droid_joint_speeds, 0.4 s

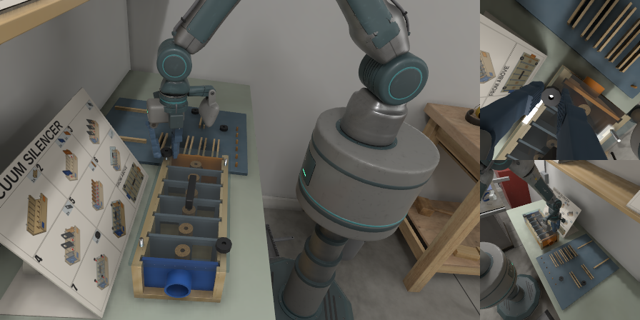R joints -16 41 105 -1 33 -101, 550 151 127, 1 -1 -100, -88 -47 0, 29. Torso joints 320. Base. Camera 354 820 621, 2 -81 -58, -98 -12 14

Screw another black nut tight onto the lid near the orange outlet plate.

[-0.05, 0.01, -0.03, -0.03, 0.01, 2.23, 0.78, 0.000, 0.000, 0.000, 0.000]
